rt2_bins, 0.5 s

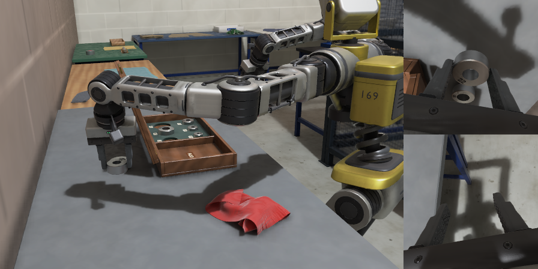R 530 -155 118, 52 -14 -84, -25 -97 0, 64. L 325 630 85, 20 -16 -97, 64 77 0, 50. Base. Camera -448 1117 470, 66 -67 -34, -72 -69 -2

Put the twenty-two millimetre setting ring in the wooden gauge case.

0 128 128 128 128 128 128 108 65 82 129 129 129 148 157 128 128 128
